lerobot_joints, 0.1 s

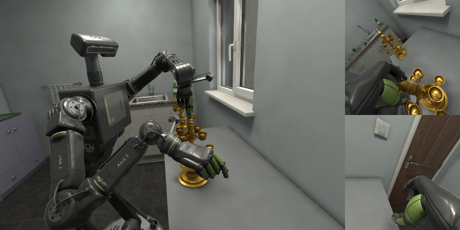R joints 29 40 -20 120 16 -79 59, 553 -262 250, 43 16 -89, 86 -38 35, 41, tips 15 8 124, 15 85 125, 6 43 74, -10 40 66, -22 39 60. L joints 122 -1 -114 76 117 -113 163, 450 39 348, 0 -1 -100, 14 -99 1, 26, tips 15 -26 124, 24 -67 126, 6 -66 125, -10 -40 66, -22 -39 59. Torso joints 456. Base. Camera 555 -708 572, -23 93 -28, 97 22 -8
{"right_j1.pos": 29.1, "right_j2.pos": 40.1, "right_j3.pos": -19.9, "right_j4.pos": 120.2, "right_j5.pos": 16.0, "right_j6.pos": -79.0, "right_j7.pos": 59.4, "right_grip.pos": 43, "right_thumb_x.pos": 14.8, "right_thumb_y.pos": 8.3, "right_thumb_z.pos": 124.4, "right_index_x.pos": 14.7, "right_index_y.pos": 85.4, "right_index_z.pos": 125.2, "right_middle_x.pos": 6.0, "right_middle_y.pos": 43.5, "right_middle_z.pos": 73.9, "right_ring_x.pos": -9.8, "right_ring_y.pos": 40.2, "right_ring_z.pos": 65.9, "right_little_x.pos": -21.6, "right_little_y.pos": 38.8, "right_little_z.pos": 59.5, "left_j1.pos": 122.0, "left_j2.pos": -1.2, "left_j3.pos": -113.8, "left_j4.pos": 75.7, "left_j5.pos": 117.4, "left_j6.pos": -112.9, "left_j7.pos": 163.0, "left_grip.pos": 27, "left_thumb_x.pos": 15.2, "left_thumb_y.pos": -25.8, "left_thumb_z.pos": 123.9, "left_index_x.pos": 24.2, "left_index_y.pos": -66.6, "left_index_z.pos": 125.6, "left_middle_x.pos": 6.3, "left_middle_y.pos": -66.2, "left_middle_z.pos": 125.1, "left_ring_x.pos": -9.7, "left_ring_y.pos": -40.3, "left_ring_z.pos": 65.6, "left_little_x.pos": -21.7, "left_little_y.pos": -39.5, "left_little_z.pos": 59.3, "t1.pos": 455.7, "forward.pos": 0.0, "left.pos": 0.0, "turn_left.pos": 0.0}

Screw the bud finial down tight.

{"right_j1.pos": 29.2, "right_j2.pos": 40.0, "right_j3.pos": -20.0, "right_j4.pos": 120.2, "right_j5.pos": 16.0, "right_j6.pos": -79.0, "right_j7.pos": 59.4, "right_grip.pos": 43, "right_thumb_x.pos": 14.7, "right_thumb_y.pos": 8.6, "right_thumb_z.pos": 124.4, "right_index_x.pos": 14.7, "right_index_y.pos": 85.6, "right_index_z.pos": 125.2, "right_middle_x.pos": 5.8, "right_middle_y.pos": 43.7, "right_middle_z.pos": 73.5, "right_ring_x.pos": -9.8, "right_ring_y.pos": 40.0, "right_ring_z.pos": 65.2, "right_little_x.pos": -21.4, "right_little_y.pos": 38.8, "right_little_z.pos": 59.6, "left_j1.pos": 124.8, "left_j2.pos": 2.5, "left_j3.pos": -111.9, "left_j4.pos": 87.3, "left_j5.pos": 107.3, "left_j6.pos": -106.3, "left_j7.pos": 147.3, "left_grip.pos": 8, "left_thumb_x.pos": 17.2, "left_thumb_y.pos": -49.0, "left_thumb_z.pos": 116.9, "left_index_x.pos": 22.2, "left_index_y.pos": -55.1, "left_index_z.pos": 122.1, "left_middle_x.pos": 5.8, "left_middle_y.pos": -55.7, "left_middle_z.pos": 121.2, "left_ring_x.pos": -9.7, "left_ring_y.pos": -40.4, "left_ring_z.pos": 63.2, "left_little_x.pos": -20.7, "left_little_y.pos": -39.5, "left_little_z.pos": 57.4, "t1.pos": 455.3, "forward.pos": 0.0, "left.pos": 0.0, "turn_left.pos": 0.0}
